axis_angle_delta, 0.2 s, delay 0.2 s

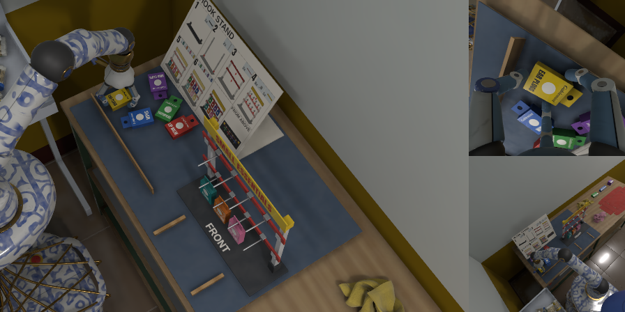R 524 205 31, -15 0 -99, 99 0 -15, 67, tips 0 -42 146, 36 21 147, -36 20 147. Base. Camera 151 -872 1674, 30 38 -87, 84 -54 5

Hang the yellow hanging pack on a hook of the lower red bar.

position: 0.2 -0.1 0.0; rotation: 0.02 -1.00 -0.01 7.5; gripper: 6.8; thumb: 0.0 0.0 0.0; index: 0.0 -0.1 0.0; middle: 0.0 0.1 0.0
base: 0.0 0.0 0.0
